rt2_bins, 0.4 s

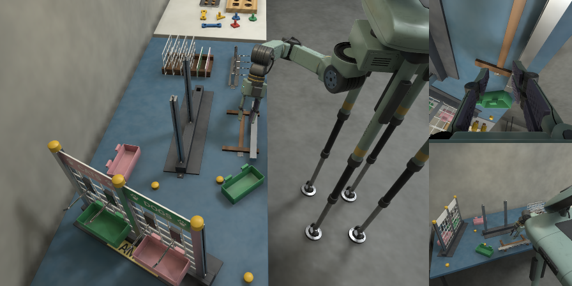R 574 94 106, 15 41 -90, -94 -22 -25, 38. Base. Camera 598 973 931, 8 -66 -75, -99 -12 0

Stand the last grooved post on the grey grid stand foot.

0 102 132 106 145 178 95 175 128 128 128
